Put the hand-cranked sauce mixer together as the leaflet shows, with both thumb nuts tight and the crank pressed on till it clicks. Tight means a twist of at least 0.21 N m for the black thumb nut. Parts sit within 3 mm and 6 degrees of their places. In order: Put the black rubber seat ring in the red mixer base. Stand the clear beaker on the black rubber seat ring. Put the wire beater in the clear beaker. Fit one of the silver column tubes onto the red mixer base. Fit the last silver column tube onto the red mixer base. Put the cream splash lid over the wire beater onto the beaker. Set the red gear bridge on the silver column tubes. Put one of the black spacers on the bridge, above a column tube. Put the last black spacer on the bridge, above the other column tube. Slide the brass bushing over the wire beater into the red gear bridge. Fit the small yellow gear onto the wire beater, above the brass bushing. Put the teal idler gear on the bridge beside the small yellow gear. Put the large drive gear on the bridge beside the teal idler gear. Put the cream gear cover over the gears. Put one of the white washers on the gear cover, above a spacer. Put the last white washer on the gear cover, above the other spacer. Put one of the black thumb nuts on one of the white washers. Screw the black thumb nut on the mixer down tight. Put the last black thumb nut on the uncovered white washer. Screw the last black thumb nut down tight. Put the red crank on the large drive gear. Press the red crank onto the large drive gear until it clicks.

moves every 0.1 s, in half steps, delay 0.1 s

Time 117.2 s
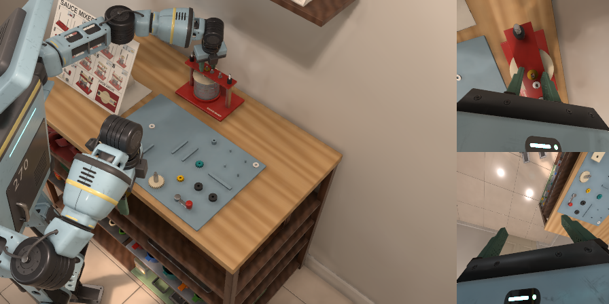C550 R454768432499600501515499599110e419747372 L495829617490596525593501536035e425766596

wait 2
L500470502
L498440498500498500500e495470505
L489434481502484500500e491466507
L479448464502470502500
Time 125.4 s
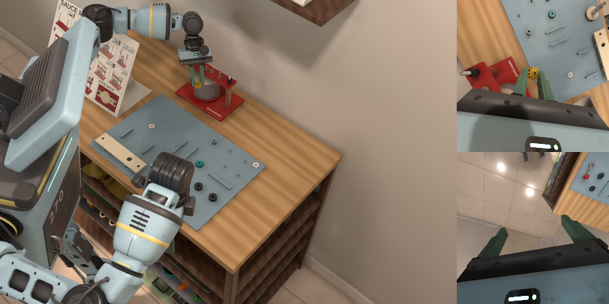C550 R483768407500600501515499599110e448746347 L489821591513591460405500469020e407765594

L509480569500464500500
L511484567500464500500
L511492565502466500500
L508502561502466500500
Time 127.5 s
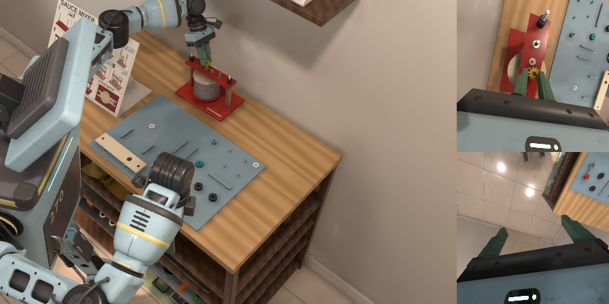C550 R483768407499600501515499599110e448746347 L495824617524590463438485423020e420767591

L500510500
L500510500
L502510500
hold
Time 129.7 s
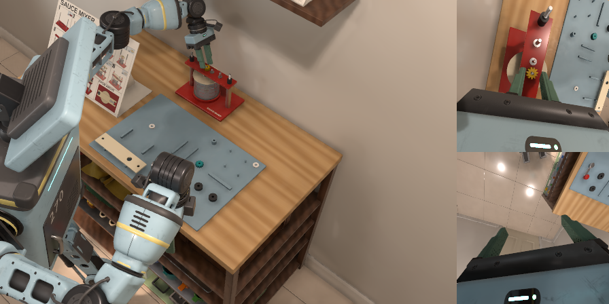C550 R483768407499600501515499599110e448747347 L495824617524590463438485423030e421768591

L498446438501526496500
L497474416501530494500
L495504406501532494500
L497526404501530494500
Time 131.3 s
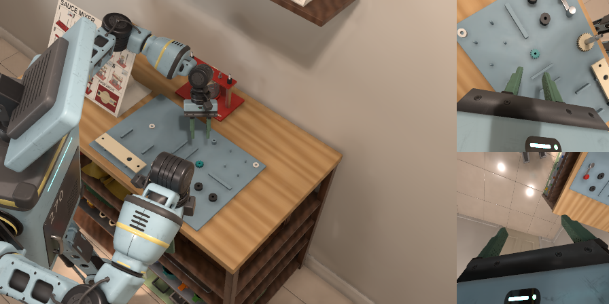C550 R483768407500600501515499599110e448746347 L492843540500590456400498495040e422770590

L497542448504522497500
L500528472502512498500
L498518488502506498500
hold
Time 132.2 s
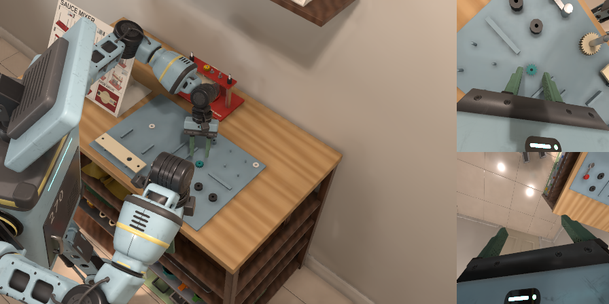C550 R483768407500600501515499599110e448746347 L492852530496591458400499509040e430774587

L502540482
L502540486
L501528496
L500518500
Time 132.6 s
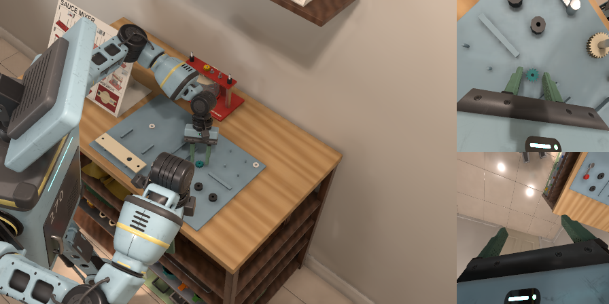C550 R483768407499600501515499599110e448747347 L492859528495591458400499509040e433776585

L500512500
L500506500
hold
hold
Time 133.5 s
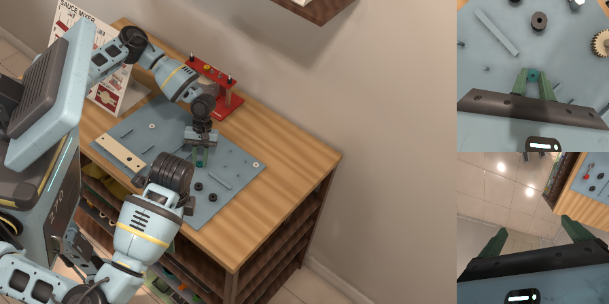C550 R483768407500600501515499599110e448746347 L492861528496591458400499509024e434777584

hold
L500480500
L503458504500498500500
L511434523500488500500
L520422542500476502500
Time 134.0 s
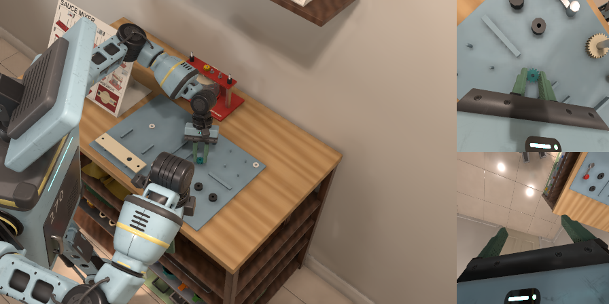C550 R483768407500600501515499599110e448746347 L493855529496591458400500508023e432776585

L528424559500470500500
L534434572500468500500
L539442581500466500500
L542446583500466500500
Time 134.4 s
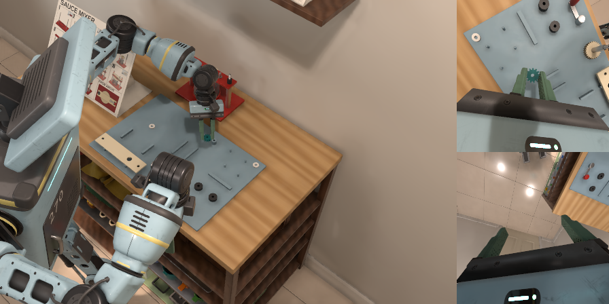C550 R483768407500600501515499599110e448746347 L499839543506591459401500484023e426771589

L542450585500466500500
L540452585500466500500
L542452585500468500500
L542452587502468500500
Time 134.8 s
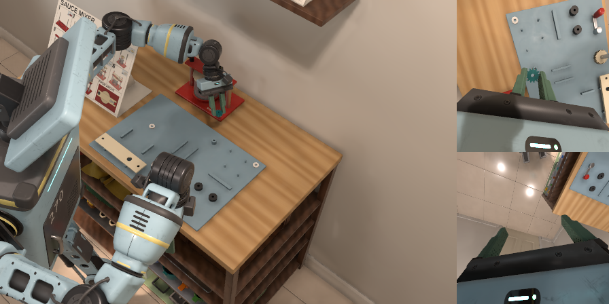C550 R483768407500600501515499599110e448747347 L509828562516591461409499459023e423768590

L542452585502466500500
L542452585500464500500e519488491
L542460583500464500500
L539468579502466500500
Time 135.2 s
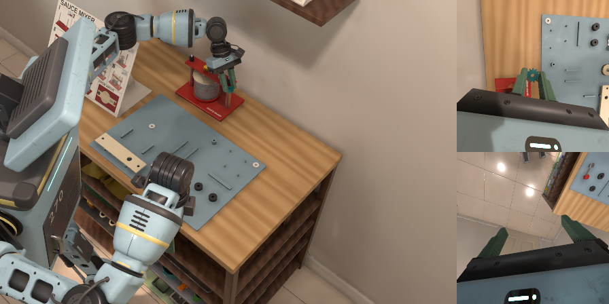C550 R483768407500600501515499599110e448746347 L518817581526591467422499437023e426767589

L531490562502470500500
L522500541502476500500
L511504521502488500500
hold
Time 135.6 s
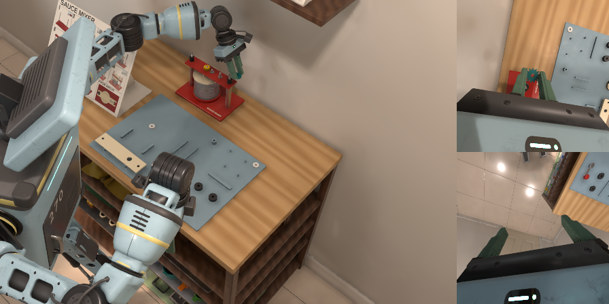C550 R483768407499600501515499599110e448746347 L524815593531591474437499422023e432766586

hold
L500500500
B499500500
B493505500
B481512500
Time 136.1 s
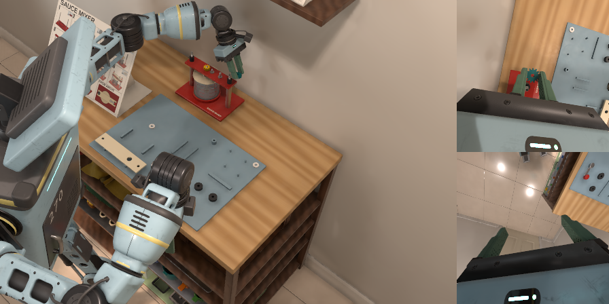C550 R483768407499600501515499599110e447746347 L524815593532591474437500422023e432766586

B468520500
B459526500
B455529499
B455529499
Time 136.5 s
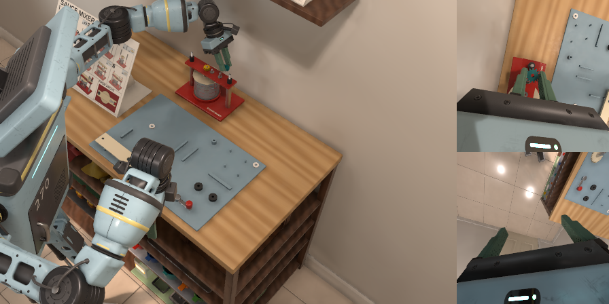C550 R469768419500600501515499599110e436746357 L510815605532591474437500422023e421766595

B460525500
B470519500
B483511500
hold
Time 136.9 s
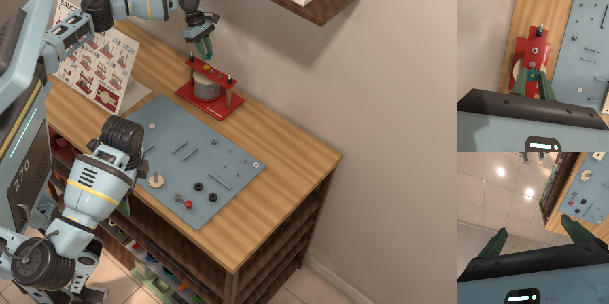C550 R454768432500600501515499599110e420746370 L495815617532591474437500422023e405766609

hold
hold
hold
hold
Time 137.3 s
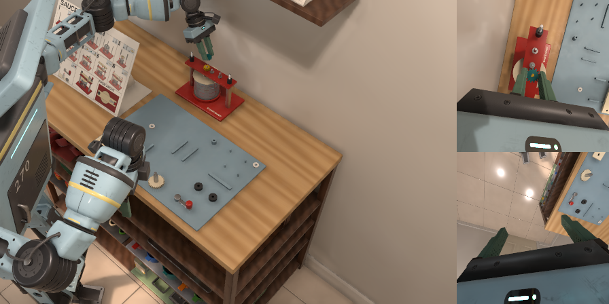C550 R456768430499600501515499599110e419746371 L497815616531591474437500423023e405766610

hold
hold
hold
hold
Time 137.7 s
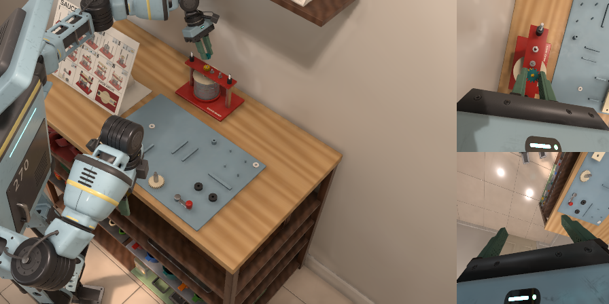C550 R455768431500600501515499599110e419746371 L496815617532591474437500422023e404766610

hold
hold
hold
hold
hold
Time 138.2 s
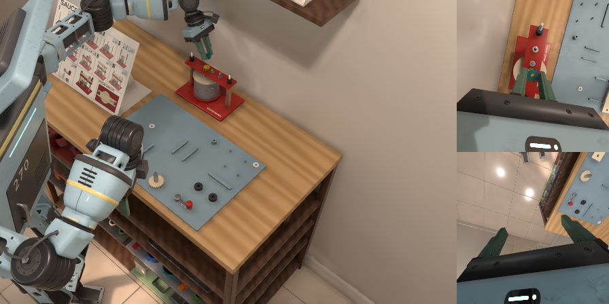C550 R455768431500600501515499599110e419746371 L496815617532591474437500422023e404766610

hold
hold
L498512500
L498522502
L498526502
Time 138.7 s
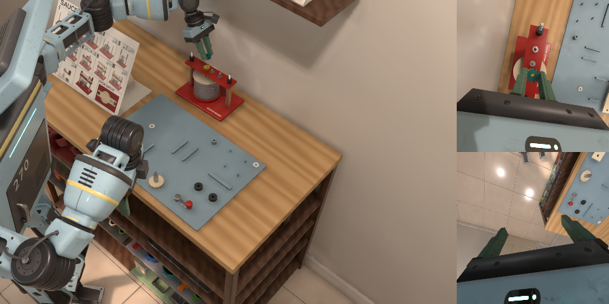C550 R455768431500600501515499599110e419746371 L496816617532591474437500422023e404766610

L498524502
L498518502500498500500
L498510500
hold
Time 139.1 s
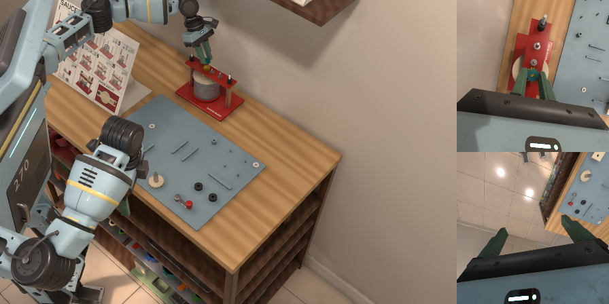C550 R455768431500600501515499599110e419746371 L496821617532591474437500422023e404768610

L500502500
hold
hold
hold
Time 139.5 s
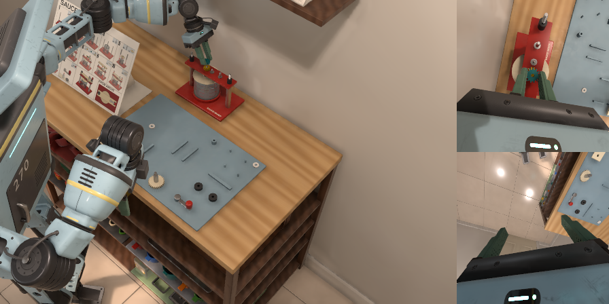C550 R455768431500600501515499599110e419746371 L495821617532591474437500422023e404768610

L520504485
L536510471
L531512476500500500500
L515510490
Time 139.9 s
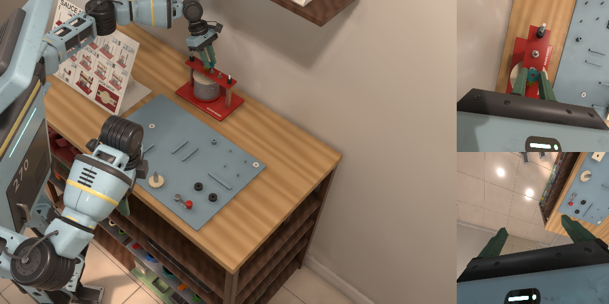C550 R455768431500600501515499599110e419746371 L500823613532591474437499422023e407769608

L502510498
L498510500
L500510500
L502508500
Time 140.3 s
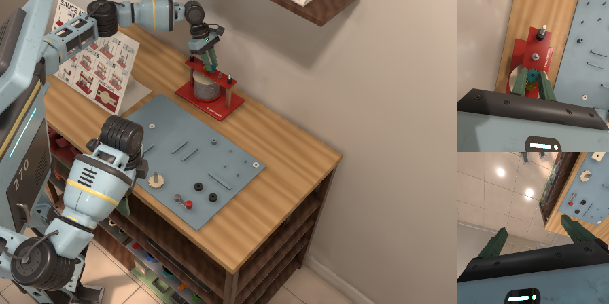C550 R455768431500600501515499599110e419746371 L501825613532591474438500422023e409770607

L502506500
L500502500
hold
hold
L500508500
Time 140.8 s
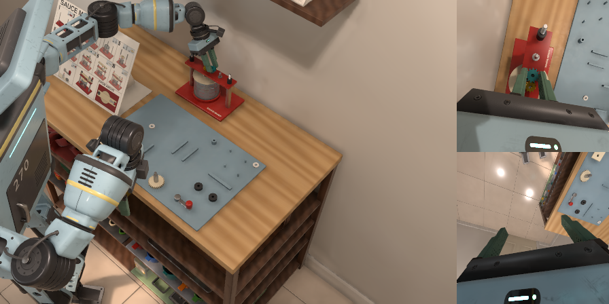C550 R455768431500600501515499599110e419746371 L501826613532591474437500422023e409770607

L500516500
L500514500
hold
hold
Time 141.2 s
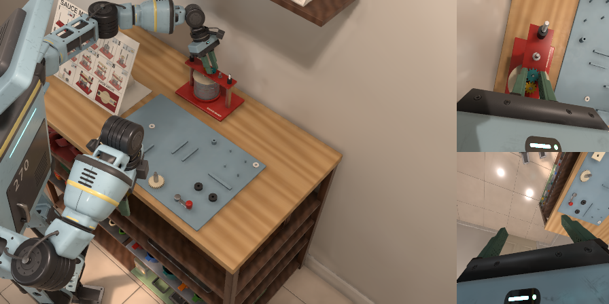C550 R455768431500600501515499599110e419746371 L501828613532591474437500422023e409771607

L500500500500500500517
hold
hold
L500500500
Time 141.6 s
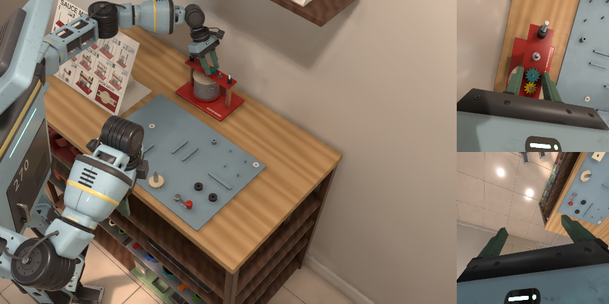C550 R455768431499600501515499599110e419746371 L501828613532591474437500422041e409771607

hold
hold
L500474500
L497448494500502500492
L486438470500514500500
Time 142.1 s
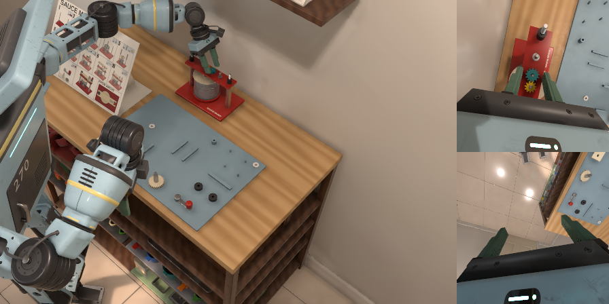C550 R455768431499600501515499599110e419746371 L501824613532591474437500422040e409770607

L474444439500528500500
L464470416500534500500
L459498403500536500500
L456516399498536500500
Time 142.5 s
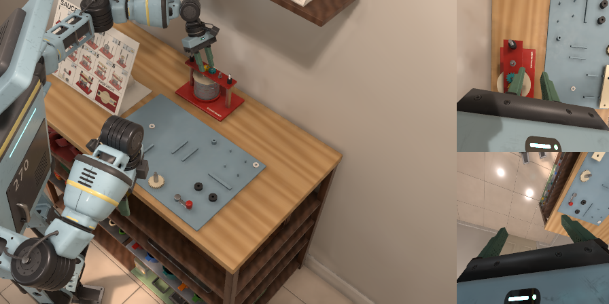C550 R455768431500600501515499599110e419746371 L495815598526591468423500436032e404767610

L456520399498534500500e485496508
L456524397498534502500
L458524399500532500500
L456526399500532500500
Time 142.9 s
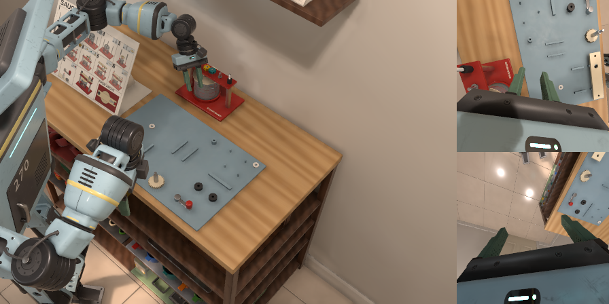C550 R455768431499600501515499599110e419746371 L485820576517591462409500458032e400767612

L456524399498532500500
L456524399498532502500
L458522401500530502500
L458522401500530500500
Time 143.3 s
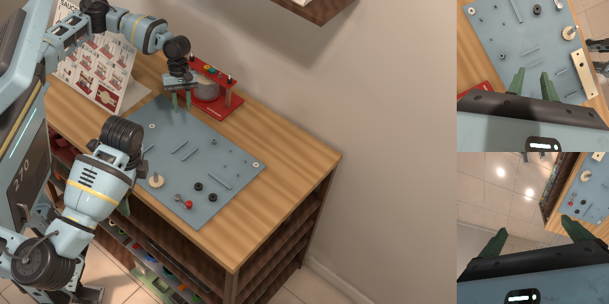C550 R455768431500600501515499599110e419746371 L474826551506591459401499484032e403769610

L458524401498532500500e534508481
L456524401498532500500e539508477
L458522401500532500500e545512472
L459528403500534500500e550518465
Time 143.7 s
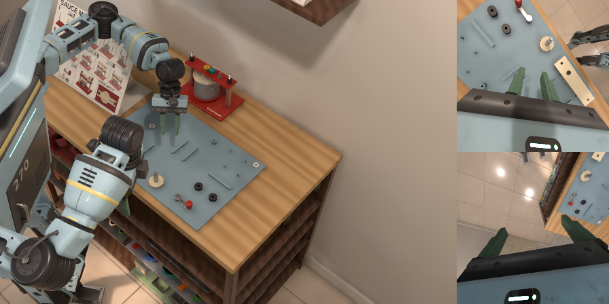C550 R455768431500600501515499599110e419746371 L466830532497591458400500505032e409771607

L459532407500534500500e551520461
L467532424500530500500
L476530445500524500500
L486524468498516500500
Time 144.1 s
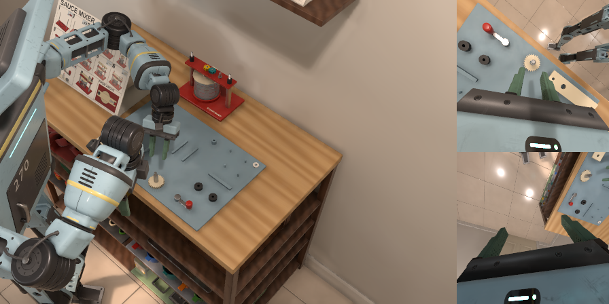C550 R455768431499600501515499599110e419746371 L458837513487591460404499529032e420775599

L494518485498508500500
hold
hold
L500500500
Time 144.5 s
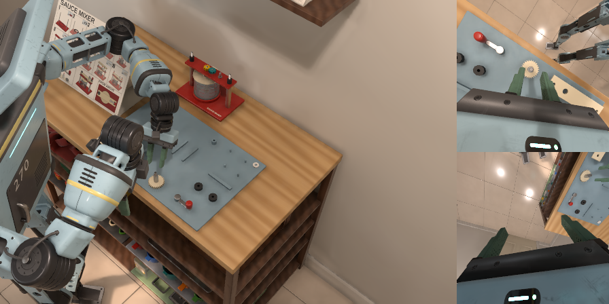C550 R455768431500600501515499599110e419746371 L457840510485591460406500534032e423778596

hold
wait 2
L498520488
L497540478
L498548484
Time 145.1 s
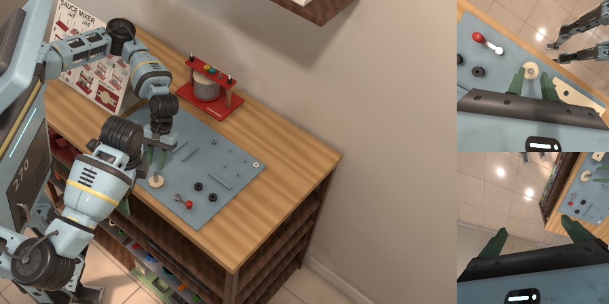C550 R455768431500600501515499599110e419746371 L456843508485591460406499534032e423778595

L499544496502500500500
L500542500
L500540500
L500530500
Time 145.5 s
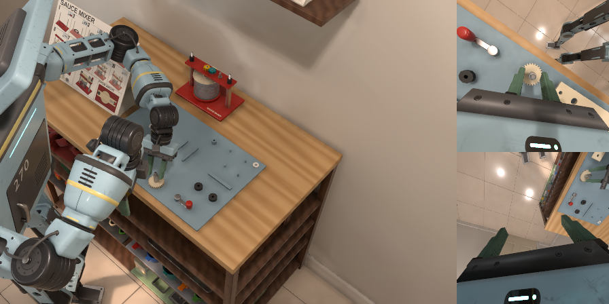C550 R455768431500600501515499599110e419746371 L456853507485591461406499535032e425783592

L500516500
L500506500
hold
hold
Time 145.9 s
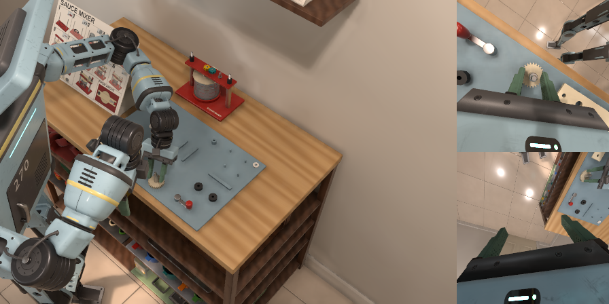C550 R455768431500600501515499599110e419746371 L456856507485591461406499535032e425785591

L500500500500500500476
hold
hold
hold
hold
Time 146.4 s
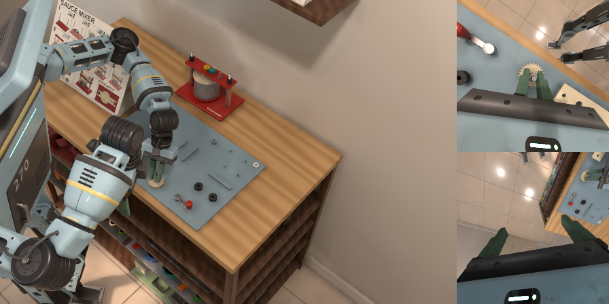C550 R455768431500600501515499599110e419746371 L456856507485591461406499535015e425785591

hold
L500480500
L503458504500498500500e499476510
L511438525500488500500e485464524
L519428548500478500500e469462539
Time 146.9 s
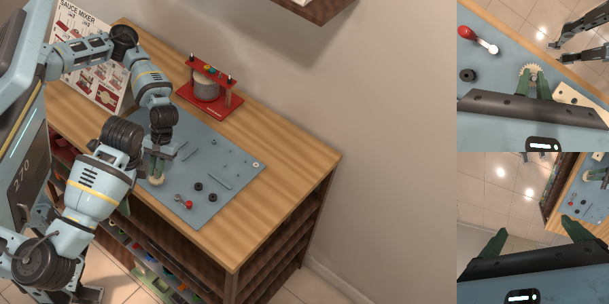C550 R455768431499600501515499599110e419746371 L457850508486591461406499533015e425782592

L529432569498472500500e456464546
L533450582498470502500
L538458590500470500500
L539466592502470500500
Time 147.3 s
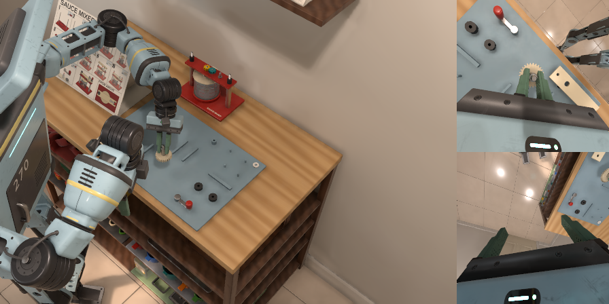C550 R455768431500600501515499599110e419746371 L464836527496591458400499509015e413774604

L539468592500470500500
L539468594500472500500
L539468596500472500500
L539470594500472500500
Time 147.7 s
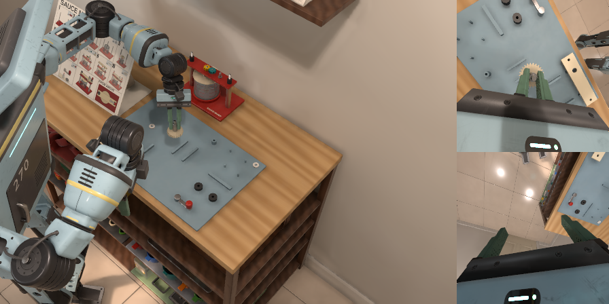C550 R455768431500600501515499599110e419746371 L472830545504591458401499489015e406771609

L539470594500472500500
L541470593502472500500
L541468593502472500500
L539470592500472500500
